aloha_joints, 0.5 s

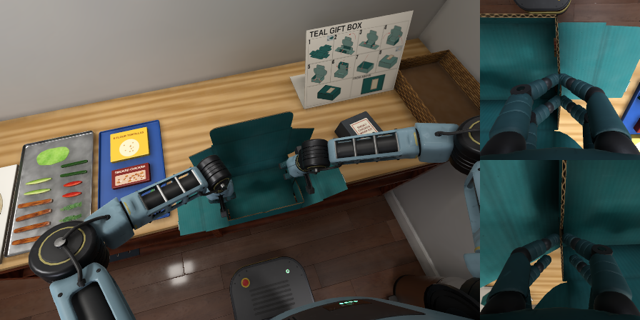R joints 91 36 -118 105 -110 60 168, 468 -131 940, 21 0 -98, 1 100 0, 1, tips 18 -7 130, 19 10 131, -19 22 131, -19 -22 131. L joints 82 38 -106 103 -104 70 158, 442 127 943, 4 0 -100, 1 100 0, 0, tips 18 3 131, 19 -7 131, -19 -4 129, -19 5 129. Torso joints 818. Base. Camera 215 104 1681, 41 -8 -91, -23 -97 -2
[1.428, 0.658, -1.847, 1.793, -1.811, 1.229, 2.754, 0.00, 0.018, 0.003, 0.131, 0.019, -0.007, 0.131, -0.019, -0.004, 0.129, -0.019, 0.005, 0.129, 1.588, 0.620, -2.068, 1.828, -1.923, 1.041, 2.929, 0.01, 0.018, -0.007, 0.130, 0.019, 0.010, 0.131, -0.019, 0.022, 0.131, -0.019, -0.022, 0.131, 0.818, 0.000, 0.000, 0.000]

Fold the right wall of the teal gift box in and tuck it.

[1.414, 0.643, -1.851, 1.760, -1.807, 1.218, 2.737, 0.00, 0.019, -0.003, 0.128, 0.019, 0.003, 0.127, -0.019, 0.002, 0.127, -0.019, -0.002, 0.127, 1.683, 0.986, -2.008, 1.979, -1.682, 1.032, 2.580, 0.59, 0.019, -0.041, 0.131, 0.019, 0.042, 0.131, -0.019, 0.048, 0.132, -0.019, -0.047, 0.131, 0.817, 0.000, 0.000, 0.000]
